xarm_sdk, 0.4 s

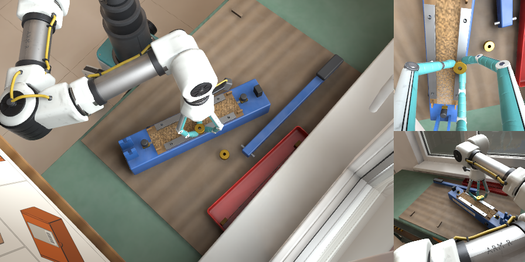R 549 -282 92, 0 0 -100, 59 -81 0, 19, tips 0 -15 198, 17 2 198, -10 13 199. Base. Camera 818 -594 1136, -24 27 -93, 82 57 -5
arm.set_servo_cartesian([549.2, -282.0, 92.3, 180.0, 0.2, 36.1])
arm.set_gripper_position(95)
arm.move_thumb(0.0, -15.0, 198.1)
arm.move_index(16.7, 1.7, 198.0)
arm.move_middle(-9.9, 13.3, 198.8)
base.move(0.0, 0.0, 0.0)

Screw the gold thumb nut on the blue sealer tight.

arm.set_servo_cartesian([549.4, -282.2, 91.9, 180.0, 0.2, 35.4])
arm.set_gripper_position(167)
arm.move_thumb(1.0, 11.1, 188.0)
arm.move_index(-29.3, 3.3, 179.0)
arm.move_middle(15.5, -26.1, 178.9)
base.move(0.1, 0.0, 0.0)
